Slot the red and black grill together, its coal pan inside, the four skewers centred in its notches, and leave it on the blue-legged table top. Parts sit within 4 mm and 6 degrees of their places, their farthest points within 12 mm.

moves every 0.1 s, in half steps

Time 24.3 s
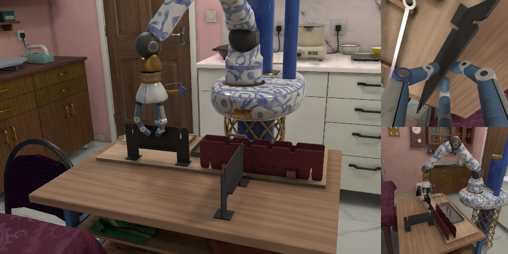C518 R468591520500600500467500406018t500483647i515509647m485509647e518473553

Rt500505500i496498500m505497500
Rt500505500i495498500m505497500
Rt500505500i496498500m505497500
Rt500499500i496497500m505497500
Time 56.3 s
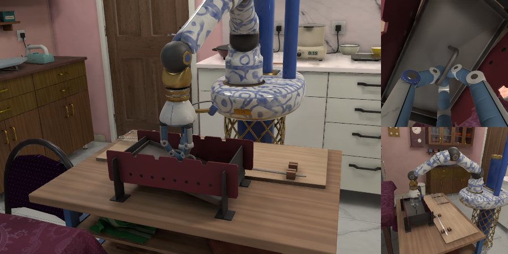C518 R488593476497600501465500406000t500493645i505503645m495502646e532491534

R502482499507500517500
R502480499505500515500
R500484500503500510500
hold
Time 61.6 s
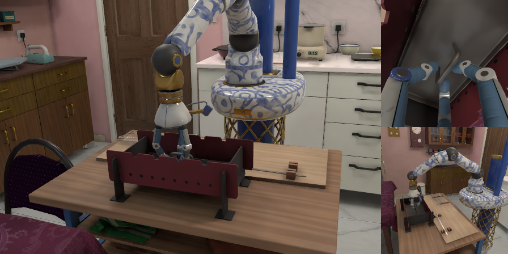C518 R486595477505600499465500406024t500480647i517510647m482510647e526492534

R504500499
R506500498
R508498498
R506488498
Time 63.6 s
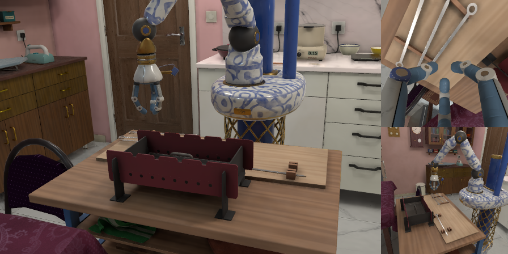C518 R461585552501600499480499402025t500479647i517510647m482511647e514463570

R482590556503498501500
R491586532
R497564516501498502500
R499538504
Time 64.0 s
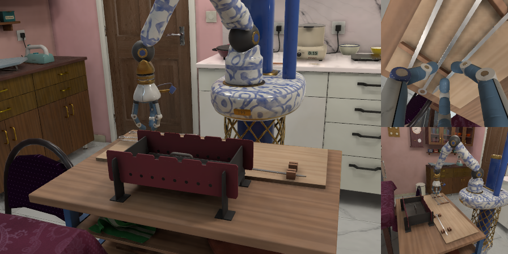C518 R459601560501600500482500402025t500479647i517510647m482511647e503471567

R500516500
hold
hold
hold
hold
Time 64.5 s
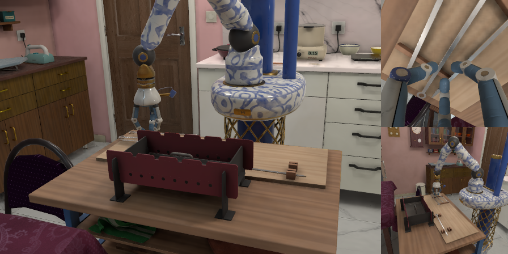C518 R459604560500600499482500402025t500479647i517510647m482511647e502472567

R500510500
R500520500500502500500
R500528500
R498528501
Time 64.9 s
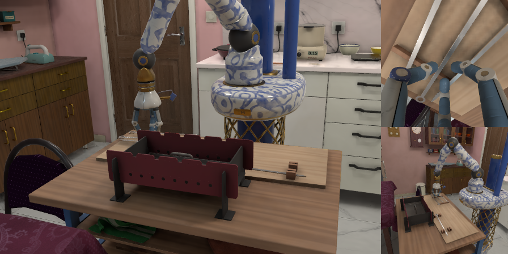C518 R459607560500600500481500402025t500479647i517510647m482511647e500474566

R500522500
R500516500
R500508500
hold
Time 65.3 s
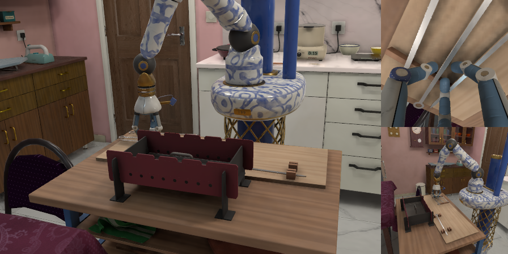C518 R458610560500600499481499402024t500479647i517510647m484510646e497476566

R500504500500500500500m498500501
hold
hold
R501506502t500503500i497498499m499499501
R501508502t500505500i495497500m502498501
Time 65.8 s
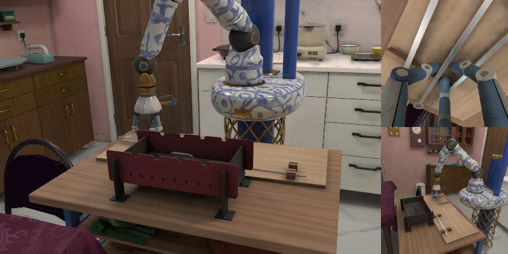C518 R459611560500600499481499402021t500481647i516510647m485510646e497477566

R501506502t500505500
Rt500505500i496497500m502498501
Rt500505500i495497500m503498501
Rt500505500i495497500m504497501
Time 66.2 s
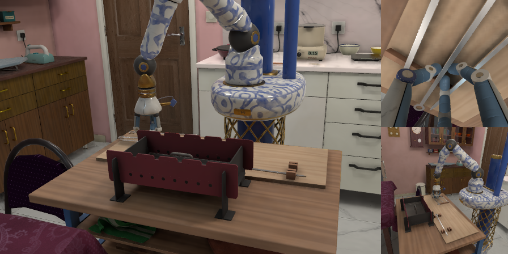C518 R459612560500600499481499402012t500486647i512507648m488508647e497477566

Rt500500499i500499500m504497500
Rt500499499m506496499
Ri501500499m506495499
Rm506496499
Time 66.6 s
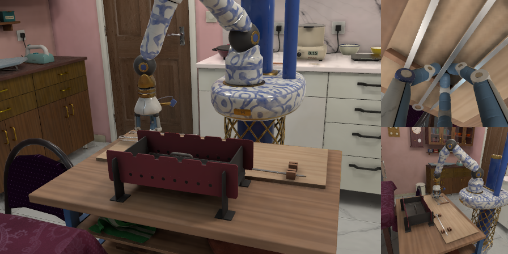C518 R459612560500600499481499402010t500484647i512507647m492506648e497477566

Rt500503499i496498498m503497498
Rt500506497i492495496m506496495
Rt500510496i489493494m509494493
R500496500t500510495m509493493
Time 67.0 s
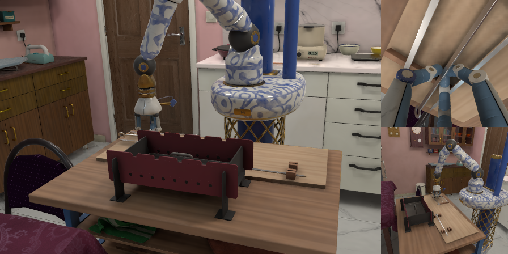C518 R459612560500600499481499402002t500488645i508504645m495503645e497477566

R500480500t500507497i491495495
R501456497m509496495
R501424489500504500500
R502400479500512500500
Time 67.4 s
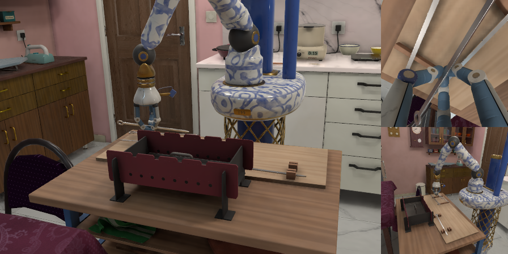C518 R459600559500600499479499402000t500491644i507502644m495501645e502472567

R504390461500532500500
R505394442500552500500
R508414424500564500500e567486473
R510438411501570497500
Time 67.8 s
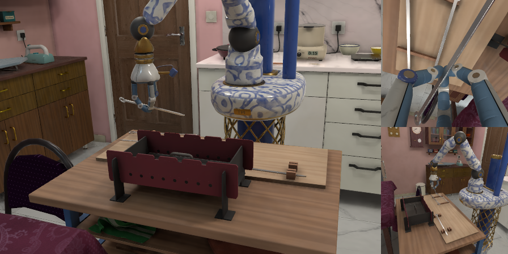C518 R460582549499600499450499413000t500491644i507502644m495501645e518464566

R510462405501572497500
R509480403500570500500
R510492405500570500500
R510498407500570500500t500495502i499501502m501501502
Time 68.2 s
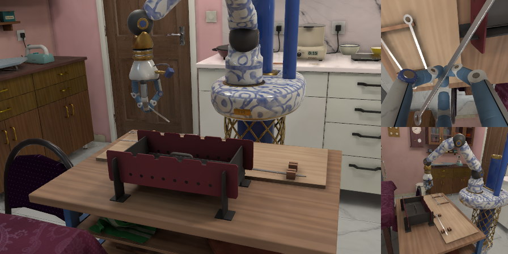C518 R462576526500600500411500454000t500491644i507502645m495501645e525469555

R510500405498570501500
R511502402498570501500i497500501
R514502397498570501500t500500501i498501499m502500499
R514506391498570501500t500504499i494498497m507497496
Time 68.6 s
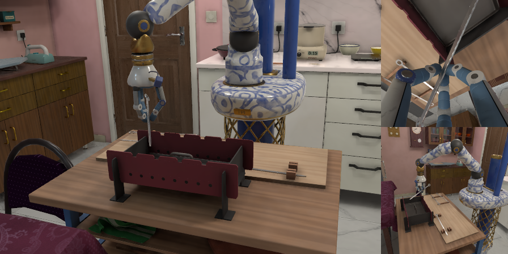C518 R465577505500600500400500503003t500486647i507503647m494502647e528478544

R511512389498562501500t500508497i490495494m511495493
R511520396498552501500t500509496i488494493m513494492e503572449
R508526424498532501500
R505528456498516501500
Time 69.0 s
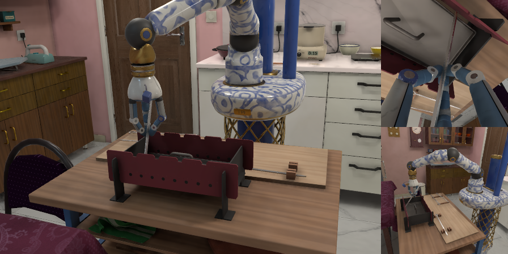C518 R467581487500600501406500533000t500490645i507502646m495501646e529492534

R501518483t500506497
Rt500500501i498501500m501501500
Rt500502501i497500500
Rt500503501i497500500
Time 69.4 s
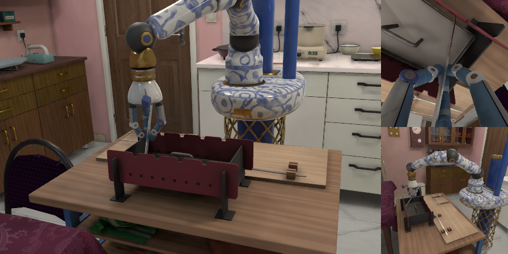C518 R467583486500600500406500535000t500490647i507503647m494502647e529495533

R499498503t500505500
R500490506t500502499i498499499
R502478512t500504497i493497496m507497496
R502468512t500504497i493496496m507496496
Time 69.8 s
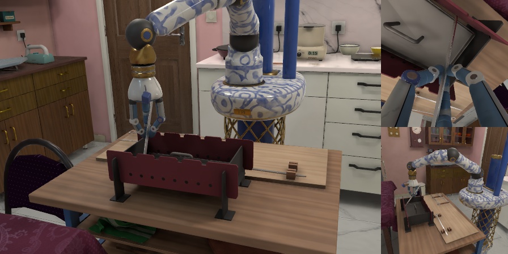C518 R468580487500600500406500535000t500491647i507503647m494503647e529493533

R501462508i493496496
R499462503
R500460500
R500462500
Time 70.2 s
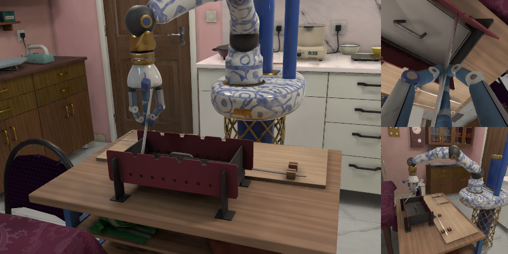C518 R468572488500600500406500535000t500491646i506503647m494503647e530489535

R500460500
R498460501
R498462501t500505498i492496496m508496496
R500466500t500506497i491495495m509495495
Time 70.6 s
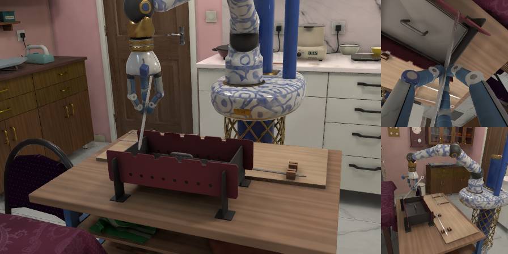C518 R467564488500600500406500535000t500492646i506503647m494503647e530486537

R500470500t500507497i490495494m510495494
R501482502t500507496i489494493m512494493
Rt500508496i488494493
Rt500505497i491496495m509495495
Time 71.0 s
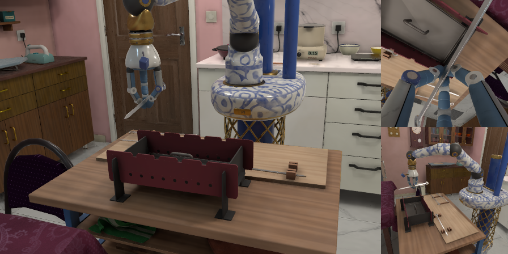C518 R467561488500600500406500535000t500492646i506502647m494502647e530485538

Rt500503499i494498497m507497497
R500502500499500498500m507497496
R499514496498502492500t500504498i493497496
R498530492493502483500m507497496
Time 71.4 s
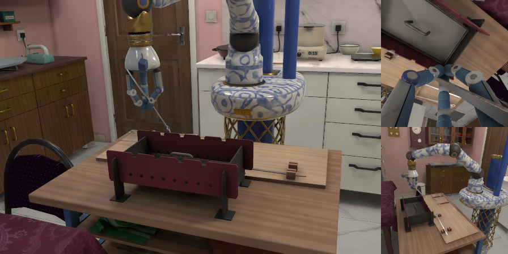C518 R468563487503600499407504535000t500491647i506503647m494502647e529485538

R497542490488502476500
R495544491485504473500t500505498i492496496m508496496
R496540493484504469500t500506497i491496495m509495495
R498538492482504470500t500507497i490495494m511495494
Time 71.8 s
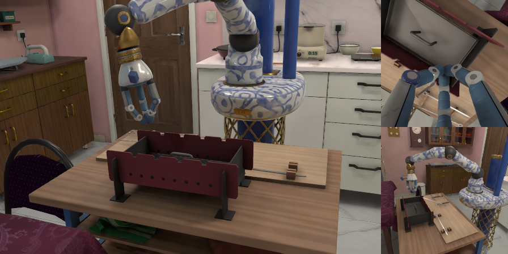C518 R467572485523597488410526536000t500492647i506503647m494502647e518490538

R497538490482504470500t500508496i489494493m512494493
R497538490482504470500i487494492m513494492
R495540491482504470500t500509495m513493492
R498542492482504470500e447548506
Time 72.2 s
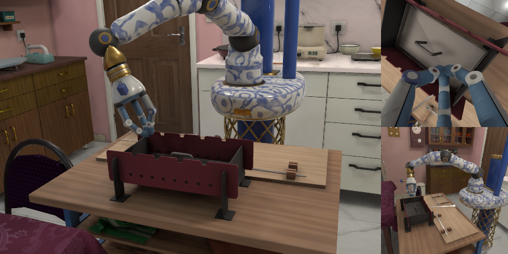C518 R467580483542587476419548534000t500492646i506503647m495502647e506497540

R498540492484504476500t500503499i494498497m506497497
R498536492488502481500t500502499i495497497m505497497
R499520496493502490500
Rt500503498
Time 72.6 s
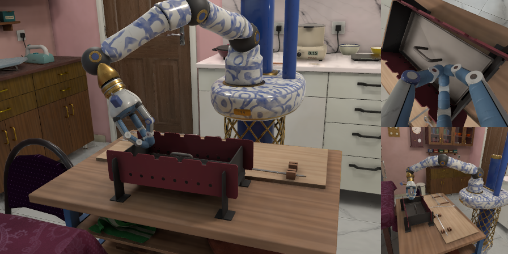C518 R467585481552580469426560531000t500491647i507503647m494502647e499505541

R500500500
R500500500500500500500
hold
R501496502i495498497
